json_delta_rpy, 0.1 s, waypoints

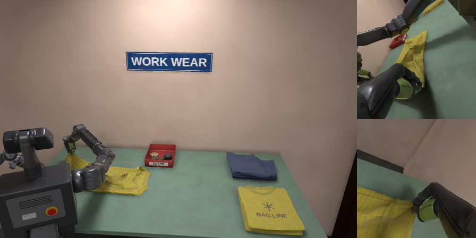R 655 -118 107, 1 0 -100, 78 63 1, 0, tips 14 36 124, 21 50 125, 6 49 125, -13 47 122, -28 49 109. L 378 47 105, -5 -7 -100, -4 100 -6, 0, tips 14 -44 124, 23 -53 126, 4 -52 126, -13 -47 122, -27 -49 109. Base. Camera -1072 -218 994, 86 -35 -37, -37 -93 0

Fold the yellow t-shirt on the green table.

{"right": {"position": {"x": 8.4, "y": 12.3, "z": -17.2}, "rotation": {"roll": 2.3, "pitch": -1.7, "yaw": -0.2}, "thumb": {"thumb_x": 4.0, "thumb_y": 29.6, "thumb_z": -14.1}, "index": {"index_x": -2.4, "index_y": -17.8, "index_z": -8.3}, "middle": {"middle_x": -0.7, "middle_y": -8.8, "middle_z": -4.7}, "ring": {"ring_x": 0.0, "ring_y": 0.5, "ring_z": 0.0}, "little": {"little_x": 0.0, "little_y": 0.5, "little_z": 0.0}}, "left": {"position": {"x": 6.8, "y": 12.5, "z": -16.0}, "rotation": {"roll": 0.3, "pitch": -0.5, "yaw": -0.2}, "thumb": {"thumb_x": 4.8, "thumb_y": -30.0, "thumb_z": -15.6}, "index": {"index_x": -3.6, "index_y": 18.1, "index_z": -7.7}, "middle": {"middle_x": 1.0, "middle_y": 10.5, "middle_z": -5.4}, "ring": {"ring_x": 0.0, "ring_y": 0.1, "ring_z": 0.0}, "little": {"little_x": 0.0, "little_y": -0.5, "little_z": 0.0}}, "base": {"forward": -0.1, "left": -0.1, "turn_left": 0.0}}
